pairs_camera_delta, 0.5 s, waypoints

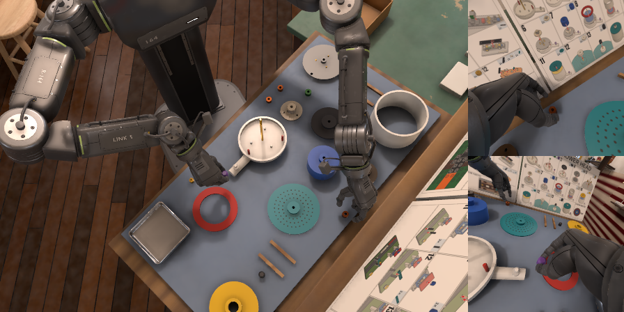R -25 48 1033, 41 21 89, 39 84 -38, 5, tips 13 25 104, 14 48 105, 6 38 53, -9 36 47, -19 35 42. L 279 135 1000, -19 57 80, -63 -70 35, 24, tips 13 -14 104, 13 -65 105, 6 -37 62, -8 -34 55, -18 -32 50. Base. Camera 1904, -11 -37 -92

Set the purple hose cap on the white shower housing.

R: position x=+26 y=-29 z=+26 rotation rx=-0.7 ry=-2.9 rz=-7.3 grip=-5 thumb thumb_x=+1 thumb_y=+13 thumb_z=-3 index index_x=+2 index_y=-11 index_z=-4 middle middle_x=+0 middle_y=+0 middle_z=+0 ring ring_x=+1 ring_y=-1 ring_z=+1 little little_x=+0 little_y=+0 little_z=+0 | L: position x=-1 y=+0 z=+0 rotation rx=+0.1 ry=-0.1 rz=-0.1 grip=-1 thumb thumb_x=+0 thumb_y=+0 thumb_z=+0 index index_x=+0 index_y=+0 index_z=+0 middle middle_x=+0 middle_y=+0 middle_z=+0 ring ring_x=-1 ring_y=+0 ring_z=+0 little little_x=+0 little_y=+0 little_z=+0 | base forward=+0 left=+0 turn_left=+0.0
